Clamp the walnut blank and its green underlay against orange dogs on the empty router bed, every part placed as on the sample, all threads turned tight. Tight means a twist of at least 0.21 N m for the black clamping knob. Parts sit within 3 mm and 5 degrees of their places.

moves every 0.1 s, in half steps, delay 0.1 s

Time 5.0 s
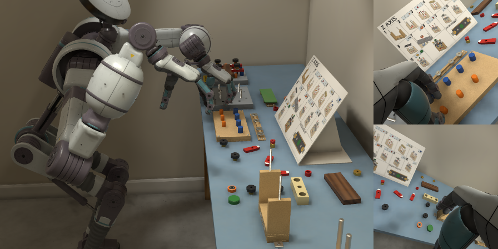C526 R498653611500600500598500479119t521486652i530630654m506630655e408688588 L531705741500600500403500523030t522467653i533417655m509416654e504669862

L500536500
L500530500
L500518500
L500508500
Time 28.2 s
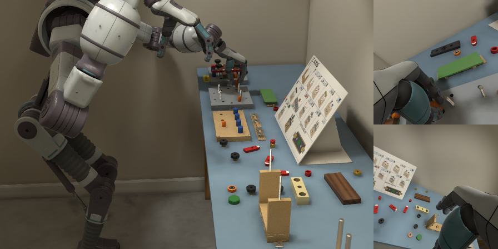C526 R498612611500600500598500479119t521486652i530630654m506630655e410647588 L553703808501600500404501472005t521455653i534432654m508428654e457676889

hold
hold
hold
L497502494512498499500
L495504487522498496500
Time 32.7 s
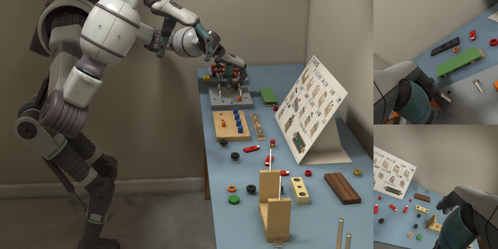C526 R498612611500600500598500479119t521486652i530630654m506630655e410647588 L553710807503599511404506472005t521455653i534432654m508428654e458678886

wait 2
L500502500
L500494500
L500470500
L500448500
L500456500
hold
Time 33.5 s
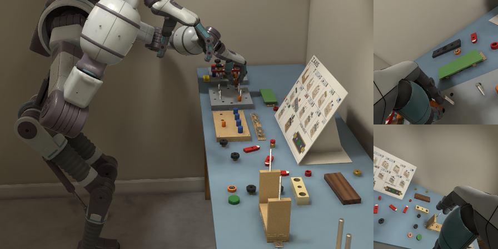C526 R498612611500600500598500479119t521486652i530630654m506630655e410647588 L553703807503599511404506472005t521455653i534432654m508428654e460676886

hold
hold
L500500500
hold
hold
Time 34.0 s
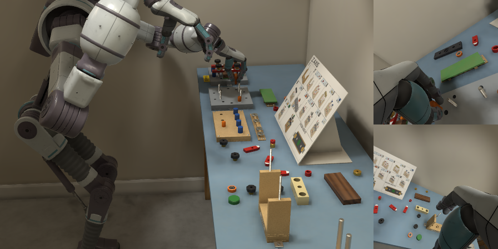C526 R498612611500600500598500479119t521486652i530630654m506630655e410647588 L553702807503599511404506472005t521455653i534432654m508428654e460676886

L500502500
L500506498
L500510498
L500512500
L500512500
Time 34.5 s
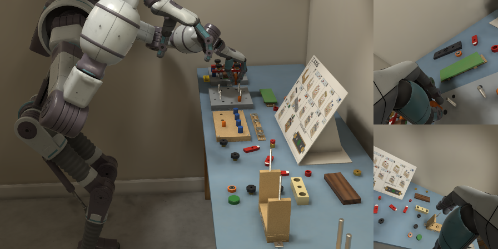C526 R498612611500600500598500479119t521486652i530630654m506630655e410647588 L553704807503599511404506472005t521455653i534432654m508428654e460676886

L500512500
L500512500
L500512500
L500512500
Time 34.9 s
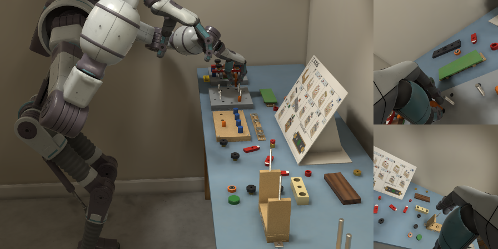C526 R498612611500600500598500479119t521486652i530630654m506630655e410647588 L553706807503599511404506472005t521455653i534432654m508428654e459677885

L500512500e500498502
L500512502
L500510502
L500512500
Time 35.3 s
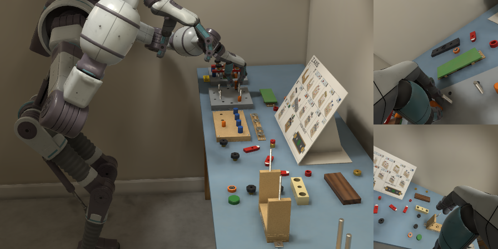C526 R498612611500600500598500479119t521486652i530630654m506630655e410647588 L553709807503599511404506472005t521455653i534432654m508428654e459677886

L500512498
L500512498
L500514500
L500518500
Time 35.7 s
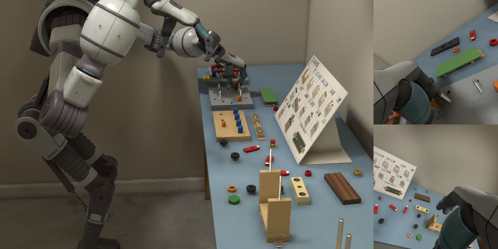C526 R498612611500600500598500479119t521486652i530630654m506630655e410647588 L553710807503599511404506472005t521455653i534433654m508428653e458678886

L500500500
hold
hold
hold
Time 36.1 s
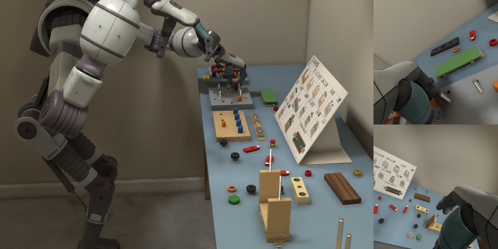C526 R498612611500600500598500479119t521486652i530630654m506630655e410647588 L553710807503599511404506472005t521455652i534432654m508428654e458678886

hold
hold
hold
L500502500
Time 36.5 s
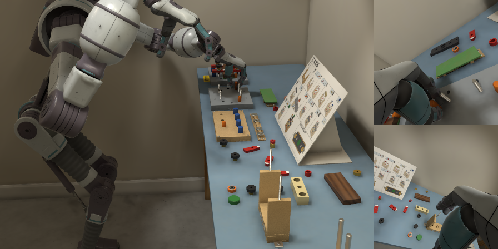C526 R498612611500600500598500479119t521486652i530630654m506630655e410647588 L553710807503599511404506472005t521455652i534432654m508428654e458678886

L500504502
L500506502
L500506502
L500506500
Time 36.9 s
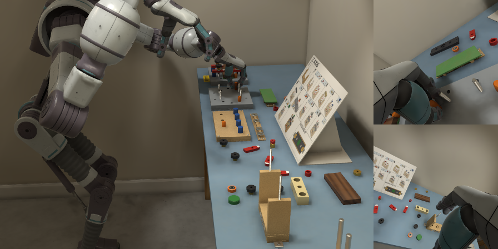C526 R498612611500600500598500479119t521486652i530630654m506630655e410647588 L553711807503599511404506472005t521455652i534432654m508428654e458678886

hold
hold
hold
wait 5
L500498500
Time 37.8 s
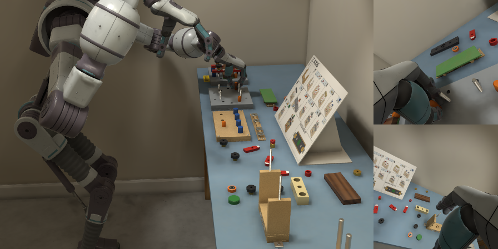C526 R498612611500600500598500479119t521486652i530630654m506630655e410647588 L553711807503599511404506472005t521455652i534432654m508428654e458678886

L500486500
L500460500
L500440500
L500452500
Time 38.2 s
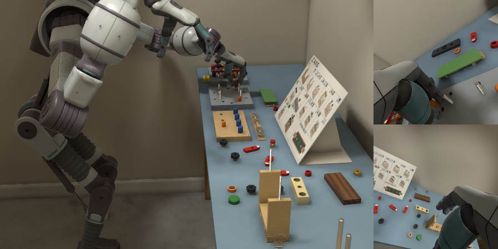C526 R498612611500600500598500479119t521486652i530630654m506630655e410647588 L553704807503599511404506472005t521455652i534432654m508428654e460677886

hold
L500500500500500502500
hold
hold
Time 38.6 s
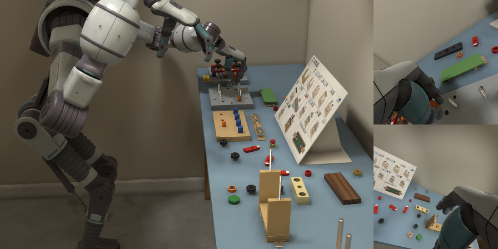C526 R498612611500600500598500479119t521486652i530630654m506630655e410647588 L553701807502599511404505472005t521455652i534432654m508428654e461676885

hold
L498502498
L498504496
L498508496
L500510500
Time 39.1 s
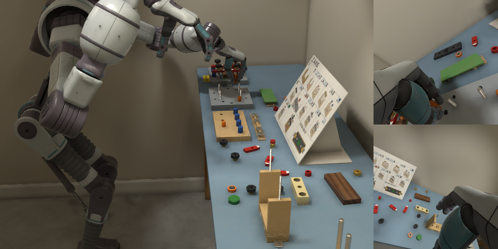C526 R498612611500600500598500479119t521486652i530630654m506630655e410647588 L552702806502599511404505472005t521455652i534432654m508428654e461676885

L500512500
L500512500
L500512500e498498504
L500512500
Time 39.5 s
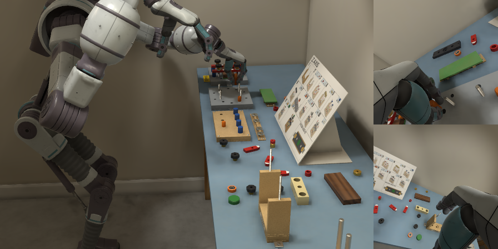C526 R498612611500600500598500479119t521486652i530630654m506630655e410647588 L552705807502599511404505472005t521455652i534432654m508428654e460677885

L500512500
L498514500
L500512500
L500510500
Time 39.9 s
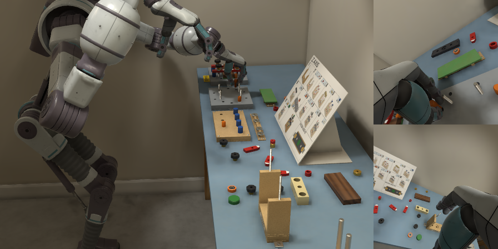C526 R498612611500600500598500479119t521486652i530630654m506630655e410647588 L552707807502599511404505472005t521455652i534432654m508428654e459677885

L500510500
L500512500
L500512500
L500512500
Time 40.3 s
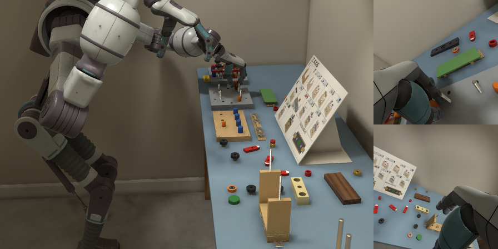C526 R498612611500600500598500479119t521486652i530630654m506630655e410647588 L552710807502599511404505472005t521455652i534432654m508428654e459678885

L500512500
L500512500
L500512500
L500516500
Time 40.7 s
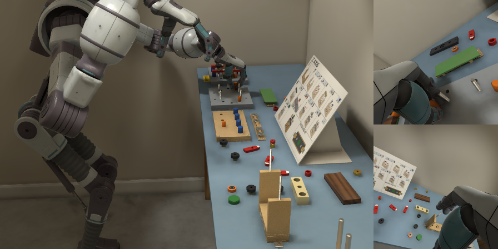C526 R498612611500600500598500479119t521486652i530630654m506630655e410647588 L552711807502599511404505472004t521455652i534433654m508428654e458679885

L500500500
hold
L502498500
hold
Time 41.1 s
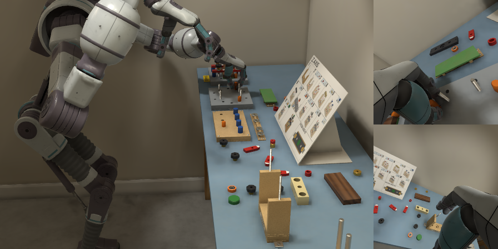C526 R498612611500600500598500479119t521486652i530630654m506630655e410647588 L553711807502599511404505472005t521455652i534432654m508428654e458679885

hold
hold
hold
L500502500
L500504500
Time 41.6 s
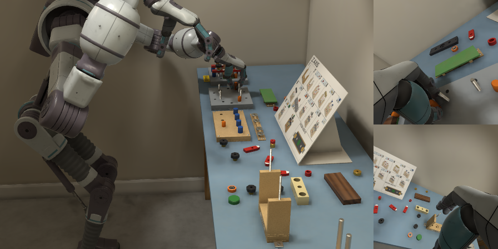C526 R498612611500600500598500479119t521486652i530630654m506630655e410647588 L552711806502599511404505472005t521455652i534432654m508428654e458679885

L500506502
L500506502
hold
hold
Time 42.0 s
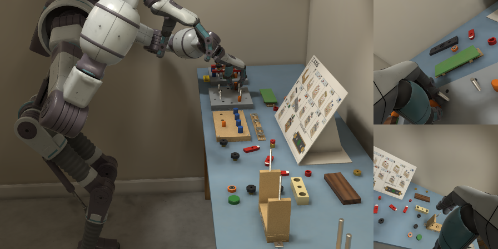C526 R498612611500600500598500479119t521486652i530630654m506630655e410647588 L552711807502599511404505472004t521455652i534432654m508428654e458679885

hold
hold
L500504500
hold
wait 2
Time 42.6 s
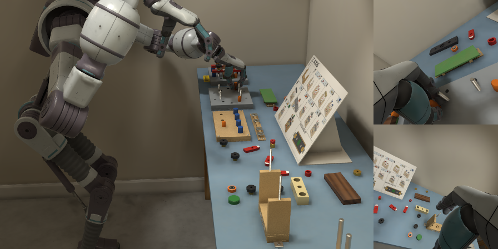C526 R498612611500600500598500479119t521486652i530630654m506630655e410647588 L552711807502599511404505472004t521455652i534432654m508428654e458679885

hold
L500498502
L500488502
L500460500
L500436498
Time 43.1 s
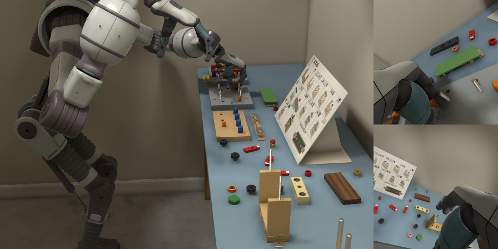C526 R498612611500600500598500479119t521486652i530630654m506630655e410647588 L552708807502599511404505472005t521455652i534432654m508428654e459679885

L500450498
L500480500
hold
hold
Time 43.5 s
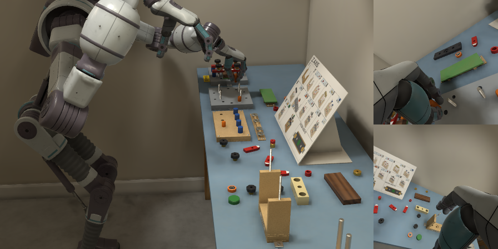C526 R498612611500600500598500479119t521486652i530630654m506630655e410647588 L552701807502599511404505472005t521455652i534432654m508428654e460677885

hold
hold
L504516502
L505532507e491504505
L505540507
